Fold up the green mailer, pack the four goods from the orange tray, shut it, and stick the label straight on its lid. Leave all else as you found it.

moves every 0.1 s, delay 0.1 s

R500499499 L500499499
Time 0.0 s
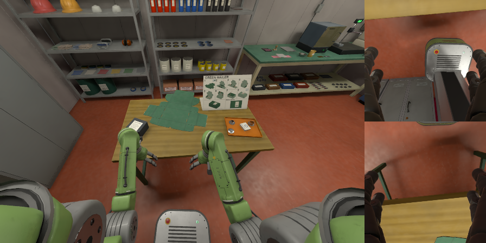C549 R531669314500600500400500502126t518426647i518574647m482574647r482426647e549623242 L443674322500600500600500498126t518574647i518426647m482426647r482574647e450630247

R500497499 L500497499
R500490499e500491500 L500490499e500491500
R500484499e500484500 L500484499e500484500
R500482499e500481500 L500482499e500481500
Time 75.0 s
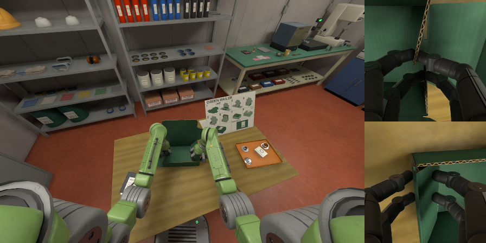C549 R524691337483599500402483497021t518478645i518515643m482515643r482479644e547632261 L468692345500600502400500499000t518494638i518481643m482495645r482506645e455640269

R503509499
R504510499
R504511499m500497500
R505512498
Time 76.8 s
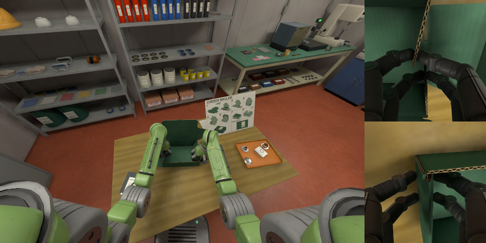C549 R526696337482598500402482497020t518481644i518517644m482517644r482484643e547633260 L469693344500600500400500499001t518495639i518478644m482493646r482509646e456640269

Lt500503500i500499500m500498500r500501500
R503504498 Lt500516504i500490501m500488500r500511500
Lt500527506i500483502m500482500r500517500
Lt500529506i500479502m500479500r500520500
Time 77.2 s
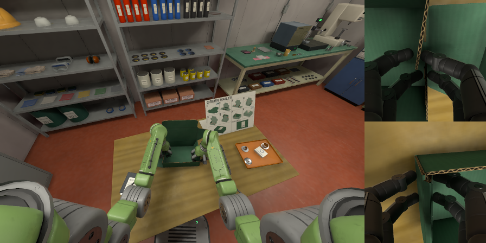C549 R526696337483598500402483497019t518481644i518517644m482517644r482484643e547634260 L469694343500600499400500499024t518510643i518470645m482483646r482517646e455640268

R500500499500500500500 Lt500522504i500484502m500484501r500516501
Li500492501
R501500499 Li500498500
Lt500502500i500502500m500498500
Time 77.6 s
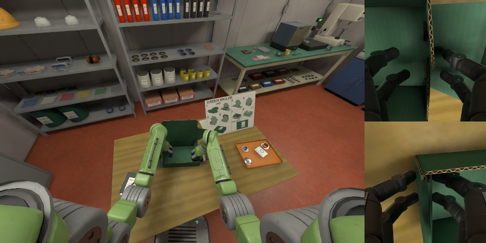C549 R526696336482598500402483497019t518481644i518516644m482516644r482483644e547633260 L469694343500600499400500499060t518532647i518456647m482468647r482533647e455640268

Li500503500
Li500504500
L500498499i500505500
L500497500501500500500i500505500
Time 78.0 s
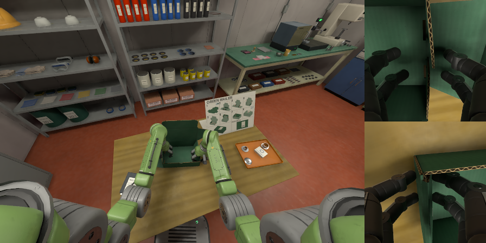C549 R526696336483598500402483497019t518481644i518516644m482517644r482483644e547633260 L469693343500600499400500499057t518532646i518459646m482467647r482533647e455640268

L500497500i500505500
L500497499i500505500
L500490499i500505500
L500481499
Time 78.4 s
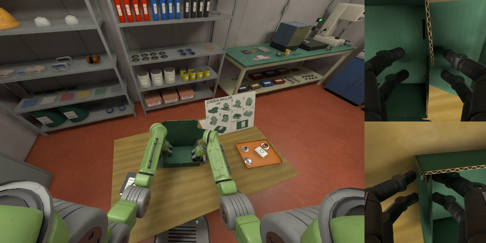C549 R526696336483598500402483497019t518481644i518516644m482517644r482483644e547633260 L469691343500600500400500499051t518532646i518465646m482467647r482533647e455639268

L501469500i500502500
L505465501500502500500
L519470507501507499500
L534481513502512498500
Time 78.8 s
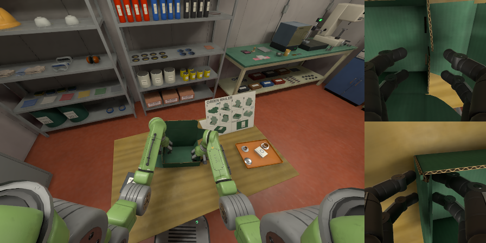C549 R526696337483598500402483497019t518481644i518516644m482516644r482483644e547633260 L472679345501600501400501503050t518533646i518467647m482467647r482533647e457635271

L545491518503515497500
L549499520503516497500
L552502517503514497500
L553503513503511498500
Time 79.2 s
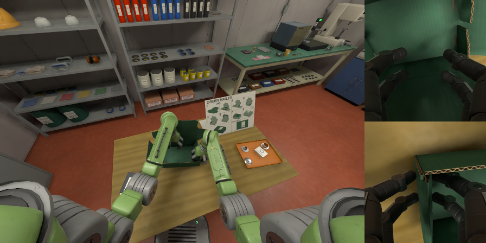C549 R526696336483598500402483497019t518481644i518516644m482516644r482483644e547633260 L491677353505600504403504524050t518533646i518467647m482467647r482533647e464632279

L555503507502506498500
L552502503
L543501500
L530501500
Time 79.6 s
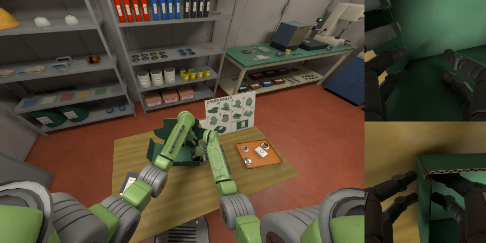C549 R526696336483598500402483497019t518481644i518517644m482516644r482482644e547633260 L512678355506600505404504529050t518533646i518467647m482467647r482533647e473629284

L515500499r500500499
L504500499
hold
hold
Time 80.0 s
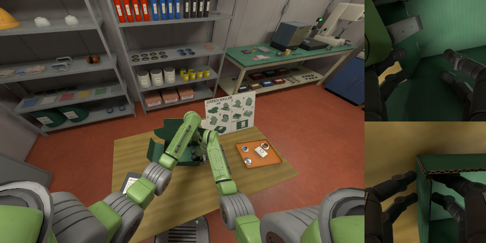C549 R526696336483598500402483497019t518481644i518517644m482515644r482482644e547633260 L516679355506600505404505529050t518533646i518467647m482467647r482533646e475628285

hold
hold
L499498499r500500501
hold
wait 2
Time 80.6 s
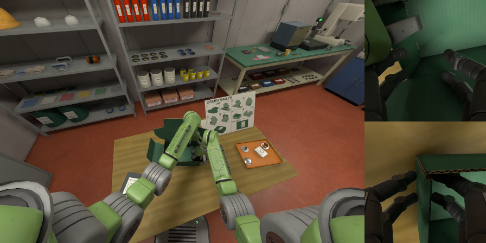C549 R526696336483598500402483497019t518481644i518517644m482515644r482482644e547633260 L516678355507600505404505529050t518533646i518467647m482467647r482533647e474628285

Li500511501m500512501
Li500519495m500520495
Li500519495m500519495
Li500519493m500519493
Li500518492m500518492
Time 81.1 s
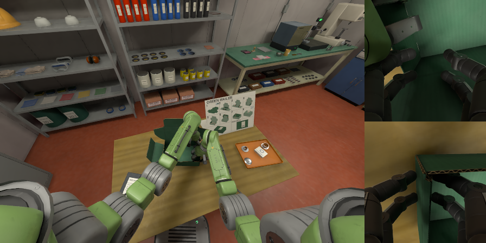C549 R526696336483598500402483497019t518481644i518517644m482515644r482482644e547633260 L516678355507600505404505529032t518533646i518485643m482485643r482533647e474628285

Li500517491m500517491
Li500516490m500516490
Li500515489m500515489
Li500514488m500514488
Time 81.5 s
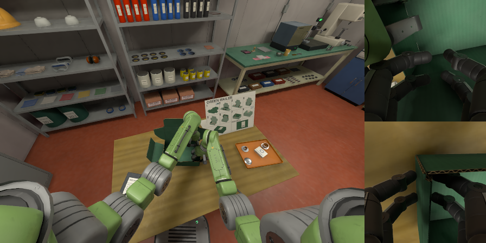C549 R526696336483598500402483497019t518481644i518517644m482515644r482482644e547633260 L516678355507600505404505529012t518532646i518505632m482505633r482533647e474628285

Lt500501500i500513487m500513487
Li500511487m500510488
Li500507489m500507490
L501500499i500504491m500504491
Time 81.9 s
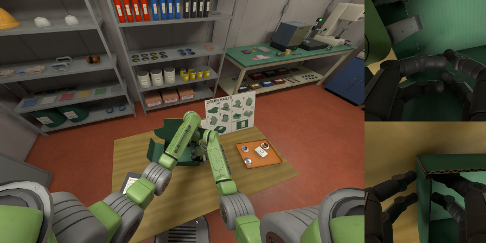C549 R526696336483598500402483497019t518481644i518517644m482515644r482482644e547633260 L516678355507600505404505529000t518533647i518520617m482520618r482533647e474628285

R499501499500500501500 L507506499500502500500i500502493m500502493
R500501499500500502500 L514513500500503500500i500501493m500501493
R500501499500499503500 L517521501500503500500i500500493m500500494
L517526502500503500500i500500494m500500494
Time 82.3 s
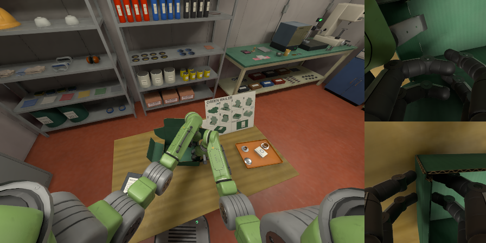C549 R526696337481598500402481498019t518481644i518517644m482515644r482482644e547634260 L520682355506600505405505531000t518534646i518523608m482523609r482533647e477628287

L511526501i500500494m500499494
R500501498500500501500 L503521500i500499494m500499494
L498514499500501499500i500499494m500499494
R499499499500500500500 L499499499500500500500m500498495
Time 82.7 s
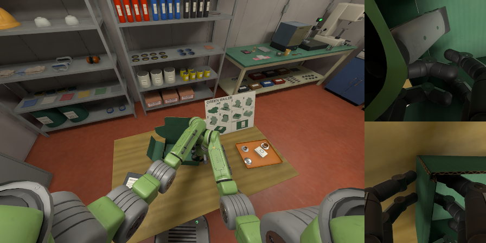C549 R526696337479598501402479497020t518481644i518517644m482515644r482482644e547634260 L524691356507600506406504533000t518534646i518522600m482523599r482533647e478628287

Li500499497m500498495
Lm500498497
Li500500501m500500501
Lm500501503
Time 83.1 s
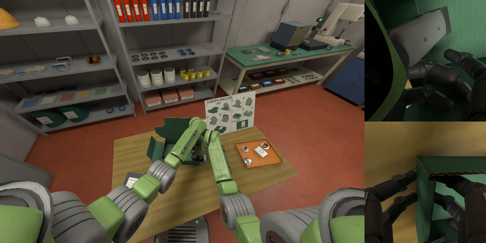C549 R526696337479598501402479498020t518481644i518517644m482515644r482481644e547634259 L524691355506600505406504532000t518533646i518521596m482520594r482533647e478628287

hold
hold
hold
R500500499 L499501499
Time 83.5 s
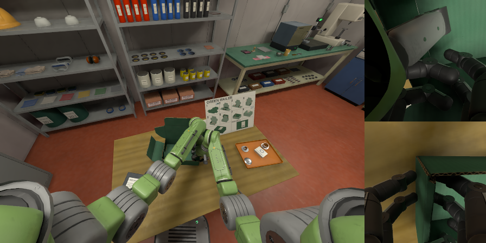C549 R526696337479598501402479498020t518481644i518517644m482515644r482481644e547634259 L524690355506600505406504533000t518533646i518522597m482522597r482533647e478628287

R500502498 L497510497
R500503497 L494519495500501499500
R500504498i500495498 L493524494m500500502
R499504499t500506499i500490497m500493498r500511497 L492527493498501501500m500500503
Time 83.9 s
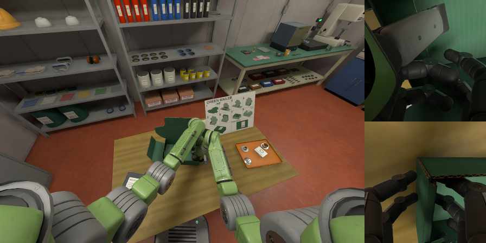C549 R526697337479598501402480497017t518481644i518515643m482513643r482482644e547634261 L524692357509599506406506533000t518533646i518522597m482522596r482533647e478629288

R499503501m500493499r500510498 L493528492m500500504
Rt500506499i500492499m500494499r500510498 L493529492i500500502m500499505
R499502501i500493498r500510497 Li500500503m500498506
Rm500496499 L493528492i500499504
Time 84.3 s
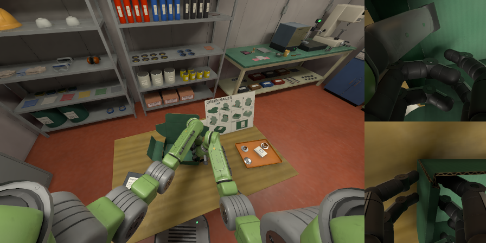C549 R526697338480598501402480498010t518486644i518512644m482509643r482484644e547634261 L524692357511599506406508534000t518534646i518522597m482523597r482533647e477629289

Ri500492497r500510497 L494524493
L496518494
L499509497
L500497499i500500498m500499500
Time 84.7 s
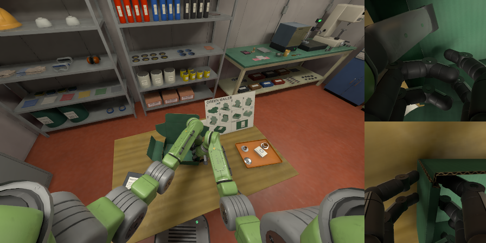C549 R526697337480598501402480498009t519486644i518511643m482509643r482484644e547634260 L523692357510599505406507534000t518533646i518522599m482522598r482533647e477629288

L494481499i500500496m500499499
Ri500495498r500508498 L486466500500500502500i500500497m500500498
Rr500507499 L480466499i500500499m500500499
Rr500506499 L480476498i500500501
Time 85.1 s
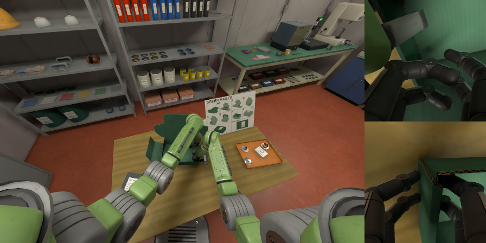C549 R526697336479598501402479498007t519487644i518510643m482508643r482486643e547634259 L518681356507600505406505534000t518534646i518522596m482521597r482533647e475627286

Rm500496498 L487488498
L495495499
hold
hold
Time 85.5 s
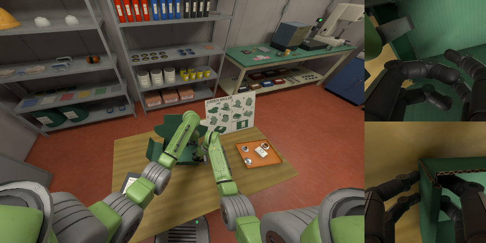C549 R526697336479598501402479498007t519487644i518510643m482509643r482487644e547634259 L515678356507600505406505534000t518533646i518522597m482521597r482533647e474627286

L508506500
Ri500494498 L516514500
L520523500
L519528499
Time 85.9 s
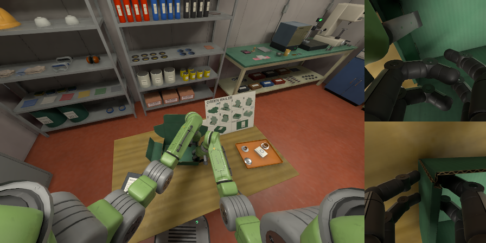C549 R526697336479598501402479498007t519487644i518510643m482509643r482487644e547634259 L521684356507600504406505534000t518533646i518522597m482521597r482533647e477627287

L511526499
Rt500501500 L503521498
R499502499 L498515497
R499503499 L496516495i500500501m500500504
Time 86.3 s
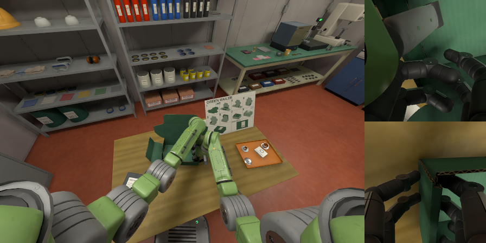C549 R526697337479598501402479497007t519487644i518510643m482509643r482487644e547634260 L524691356507600505406505534000t518533646i518522596m482522595r482533647e478628288

R500504499 L494520494i500500503m500499506
L493523493i500499505m500498509
R500504500 L492527492i500499507m500496511
R500505500m500495498 L492531492i500498509m500495512
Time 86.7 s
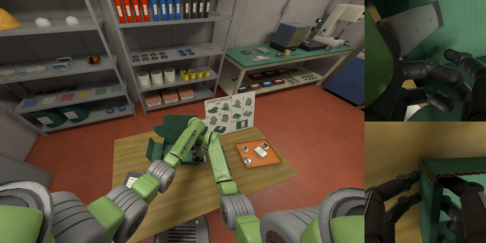C549 R526698338479598501402479497007t519487644i518510643m482509643r482487643e547634261 L524692358509599506406506534000t518533646i518522595m482523596r482533647e478628289

Rr500505499 L491533491498500503500i500497510m500493513
R500506500 L491535490
hold
R500502503500500500500 L500502503500500500500
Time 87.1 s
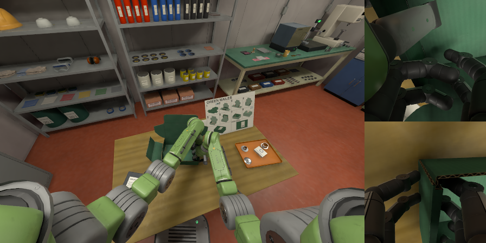C549 R526698338480598502402480497007t519487644i518510643m482509643r482487643e548635262 L524692358510599506406507533000t518534646i518522598m482522598r482533647e478628290

hold
Li500501495m500501497
Lm500503489
Lm500504487
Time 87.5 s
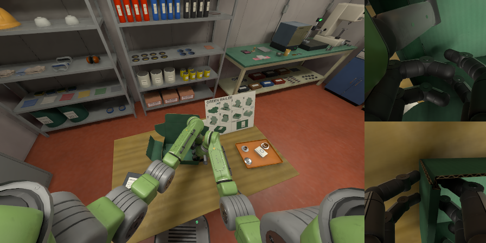C549 R526697337479598502402479498007t519487644i518510643m482509643r482487644e547634260 L524691358510599507406508533000t518534646i518521599m482522597r482533647e477628288

Li500501496m500503488
L496493496499500502500m500501500
L491479493498501504500m500499506
L491477495i500500501m500498508
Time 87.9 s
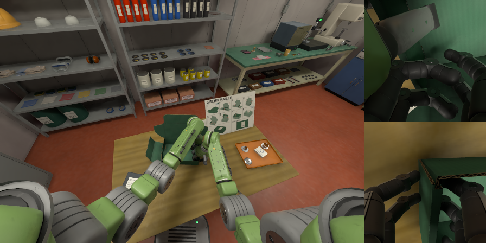C549 R526698337479598502402479498007t519487644i518510643m482509643r482487644e547634259 L522688356508600505406505533000t518533646i518522595m482524592r482533647e477627287

L494488497499500502500
Lm500499503
Lm500499502
Li500500501
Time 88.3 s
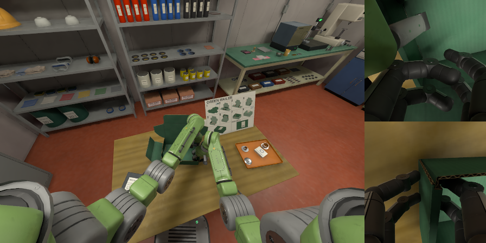C549 R526698337480598502402480498007t519487644i518510643m482509643r482487644e547634259 L521685356506600504406504533000t518533646i518522596m482522597r482533647e477627287

R500500499
hold
Rm500495497 L499499499
hold
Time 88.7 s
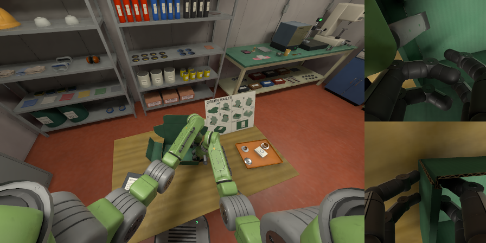C549 R526697337480598502402480498007t519487644i518510643m482509643r482487644e547634259 L521685356506600504406504533000t518533646i518522597m482522598r482533647e477627287

Rr500505499
L495494499
L485483500501500499500
L482479500
R499500499 L488488499
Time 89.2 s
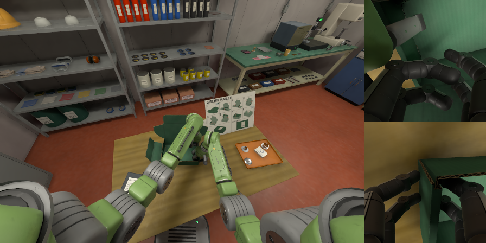C549 R526698337480598502402480498007t519487644i518510643m482509643r482487644e547634259 L517680356507600505406505533000t518533646i518522597m482522598r482533647e474627285

L496496499
Ri500494497
hold
L495499498500499500500t500527500i500467541m500467541
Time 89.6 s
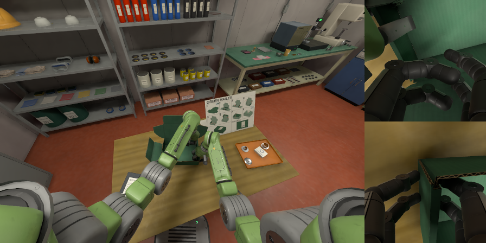C549 R526698337480598502402480498007t519487644i518510643m482509643r482487644e547634259 L516678356507600505406505533000t518533646i518522597m482522598r482533647e474627286

L484497494499497500500t500522500i500445549m500445549
L471495490499494501500t500516500i500447541
L458492487498491502500t500504500
L449491485498489502500t500501500
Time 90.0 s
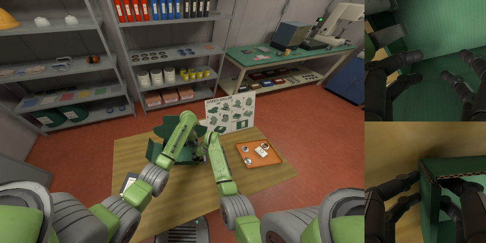C549 R526697337480598502402480498007t519487644i518509643m482509643r482487644e547634259 L507677353506600505404504528065t518555647i518474645m482474645r482533647e469629281

L446490484498488502500t500500499
L446491483497488502500t500494499
L446491483497488502500t500488500
L446491485497489502500t500484500
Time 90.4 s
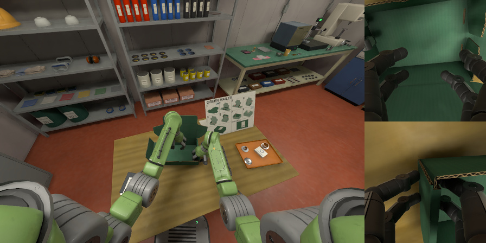C549 R526697337480598502402480498007t519487644i518509643m482509643r482487644e547634259 L485673347503600502401503511069t518552647i518467647m482467646r482533647e460630273

L445492486498492500500t500486500
L444493487498495497500t500489500
L444494488499498495500t500494499i500511498m500511498r500489498
L443496490499499493500t500499500i500500499m500500501r500501500
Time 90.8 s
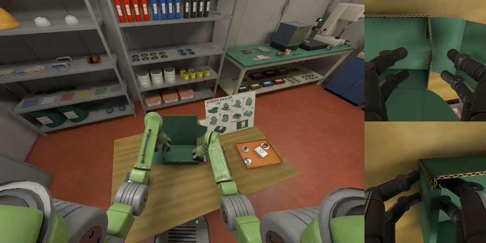C549 R526697337480598502402480498007t519487644i518509643m482509643r482487644e547634259 L463670341506600500400506501052t518535647i518467647m482467646r482532647e452629267

Re500501501 L443500492500500492500t500498500i500498500m500498500r500502500e482494495
L443504494500500490500
L444509496500500489500
L450512498500500489500m500499500
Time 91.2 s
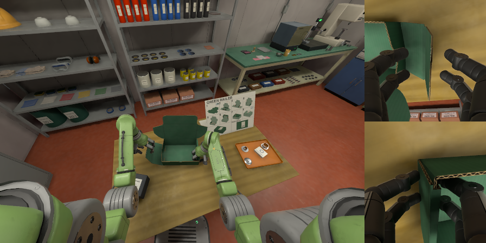C549 R526698337480598502402480498007t519487644i518509643m482509643r482487644e547635259 L440671339520598500402520500050t518533647i518468647m482467646r482532647e444628266

L461511499500500491500
L475507499500500494500
L488503499
hold
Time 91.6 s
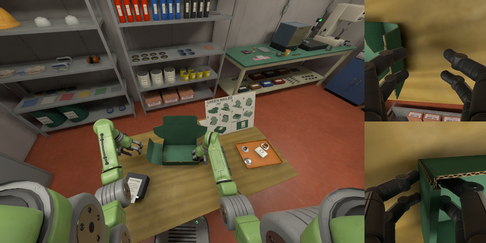C549 R526698337480598502402480498007t519487644i518509643m482509643r482487644e548635259 L426675338532595500405532501050t518533647i518467647m482467646r482533647e438627270

R501500499
hold
Rr500504499 L501499499
hold
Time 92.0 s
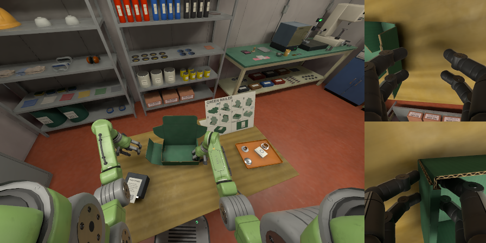C549 R526698337480598502402480498007t519487644i518509643m482509643r482487644e548635259 L425675338531595500405531501050t518533647i518467647m482467646r482533647e438628270

Ri500495498 L502499499
hold
hold
hold
L501510496500499498500
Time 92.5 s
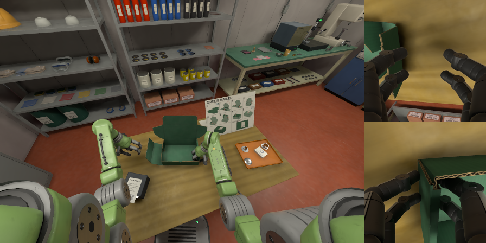C549 R526698337480598502402480497007t519487644i518509643m482509643r482487644e548635259 L426675338531595500405531500050t518533647i518467647m482467646r482533647e438628270

L504520493500498496500
L514522492500498495500
L525517494500498496500
L532509497
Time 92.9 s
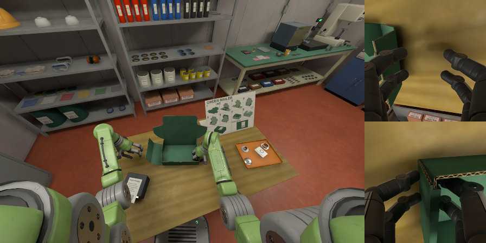C549 R526698337480598502402480498007t519487644i518509643m482509643r482487644e548635259 L429682336536593500407536498050t518533647i518467647m482467646r482533647e441632266

L534502498500500499500
L534498500
L533498500
L532499500
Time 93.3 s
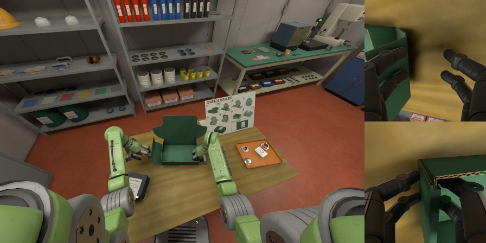C549 R526698337480598502402480497007t519487644i518509643m482509643r482487644e548635259 L443684336537593500407537498050t518533647i518467647m482467646r482533647e445633263

L533499500e508505494
L533500499e508505495
L533500499e507504495
L532501499
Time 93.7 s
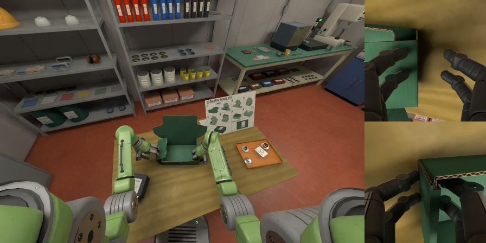C549 R526697337480598502402480497007t519486644i518509643m482509643r482487644e548635260 L456682337537593501407537498049t518533647i518468646m482468646r482533647e448633261

L531501500
L527501500i500498501m500499501
L522501499
L517501499
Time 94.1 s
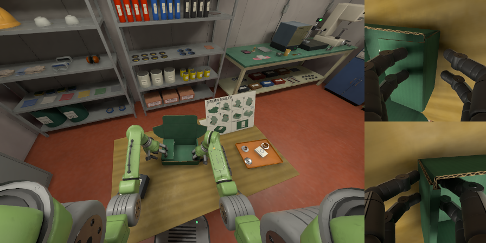C549 R526697337480598502402480497007t519487644i518509643m482509643r482487644e547635260 L468682337537593500407537498050t518533647i518467647m482467647r482533647e450633260

L511500499i500501500
L506500499
hold
hold
